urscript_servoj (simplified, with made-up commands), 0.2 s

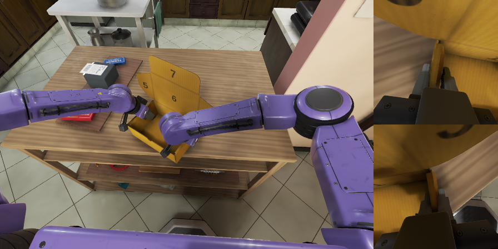R joints 94 7 68 99 -81 -100 158, 466 6 864, 40 -23 -89, -51 -86 0, 13. L joints 103 49 53 101 -88 -43 38, 577 200 857, 40 -23 -89, -51 -86 -1, 26. Torso joints 748. Base. Head 3 55. Camera 118 4 1453, 57 3 -82, 6 -100 0
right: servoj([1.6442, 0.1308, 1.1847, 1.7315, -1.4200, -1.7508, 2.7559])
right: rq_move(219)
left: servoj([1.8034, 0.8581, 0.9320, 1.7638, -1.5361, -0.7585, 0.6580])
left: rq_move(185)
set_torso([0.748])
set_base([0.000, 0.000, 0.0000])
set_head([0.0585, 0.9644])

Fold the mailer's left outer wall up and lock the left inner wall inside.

right: servoj([1.6305, 0.1424, 1.1717, 1.7403, -1.4431, -1.7305, 2.7487])
right: rq_move(254)
left: servoj([1.7891, 0.8589, 0.9422, 1.7324, -1.5083, -0.7557, 0.6219])
left: rq_move(255)
set_base([0.000, 0.000, -0.0001])
